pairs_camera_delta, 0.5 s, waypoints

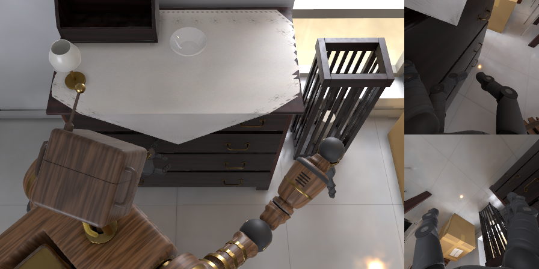R 390 158 1555, 1 48 88, -71 -62 34, 126, tips 0 -75 145, 23 74 147, 0 74 147, -23 74 147. L -154 119 1916, 75 -3 67, 42 79 -44, 16, tips 0 18 145, 23 -102 129, 0 -16 147, -23 -102 130. Camera 1829, -1 -48 -88

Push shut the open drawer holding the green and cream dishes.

R: position x=+0 y=-2 z=+2 rotation rx=+0.0 ry=+0.0 rz=-0.1 | L: position x=+0 y=-10 z=+4 rotation rx=+0.0 ry=+0.1 rz=+0.2 grip=+1 thumb thumb_x=+0 thumb_y=+0 thumb_z=+0 index index_x=+0 index_y=-11 index_z=-12 middle middle_x=+0 middle_y=+1 middle_z=+0 ring ring_x=+0 ring_y=-3 ring_z=-3
